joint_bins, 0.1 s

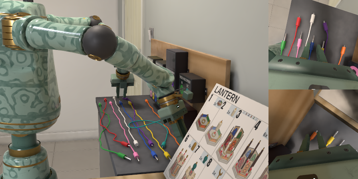R joints 94 46 -117 88 -139 73 -103, 561 -355 48, 32 -28 -91, -66 -75 0, 25. L joints 100 37 -127 103 -132 95 -48, 440 297 49, -1 43 -90, 100 2 0, 23. Torso joints 374. Base. Camera 230 -1344 442, 16 96 -21, 99 -17 0

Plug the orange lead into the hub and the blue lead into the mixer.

126 127 128 126 128 126 129 89 126 127 128 127 127 127 129 53 128 128 128 128
